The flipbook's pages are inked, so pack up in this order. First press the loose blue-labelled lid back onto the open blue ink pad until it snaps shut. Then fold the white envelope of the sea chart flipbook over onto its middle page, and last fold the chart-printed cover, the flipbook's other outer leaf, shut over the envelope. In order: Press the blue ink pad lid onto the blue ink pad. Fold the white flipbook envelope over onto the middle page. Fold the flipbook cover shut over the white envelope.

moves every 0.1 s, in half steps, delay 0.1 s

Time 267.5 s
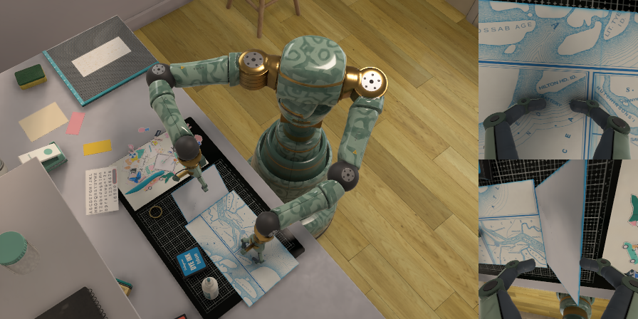C561 R469818402511598486439517578042t500472585i500525583e443775468 L506842354473594479438500579018t500515582i500486582e571795396

R531472465488500492500 L500502506t500499501i500503500
R533476465490500492500i500502501 Lt500510505i500489506
R531482467490500494500i500503502 L500498506t500513506
R529488469490500494500 L500500506t500513506i500489505
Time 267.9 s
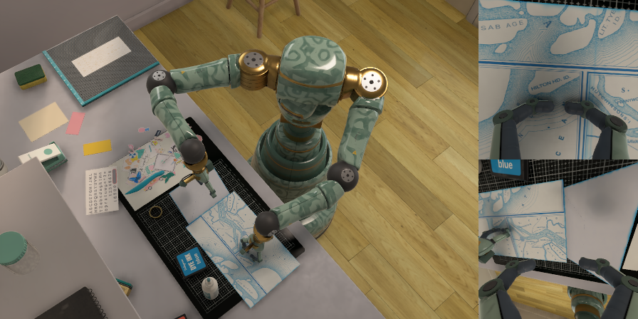C561 R476812393517596478441528576042t500472585i500526584e444775460 L505842355473594479438500579017t500515582i500488582e571796396

R523492475492500494500 Lt500511505i500491504
R519494481492500494500 Li500492503
R510496488 Li500492503
hold
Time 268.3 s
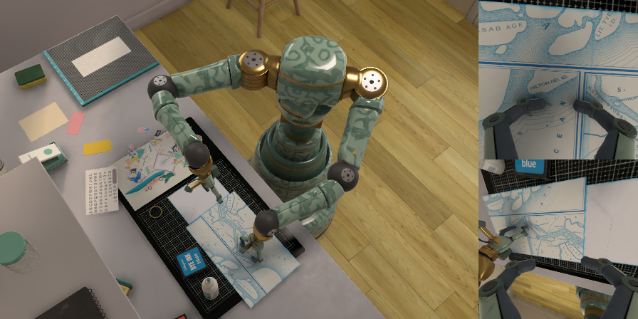C561 R480811388521594473442534574044t500472585i500527585e445775457 L505841355472594479438500579028t500521584i500482584e571795396

R502498502 Li500494503
L504506504t500505504
Lt500503504
Li500496503
R500500504 Lt500502504
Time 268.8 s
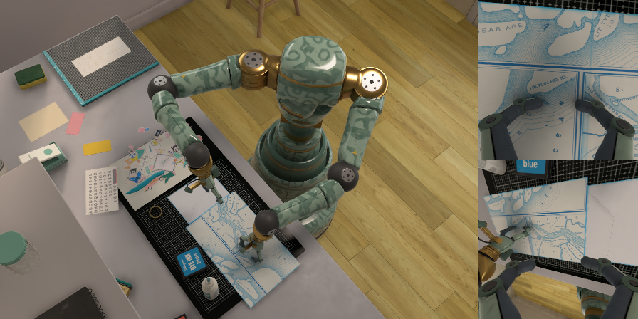C561 R480811388521594473442534574044t500472585i500527585e445775457 L505841355472594479438499579031t500521585i500480584e571795396

R490514516504500504500 L504506502t500502503i500497503
R475530533510500508500
R463544547514500510500 Li500498502
R456554555518498513500 Lt500501502
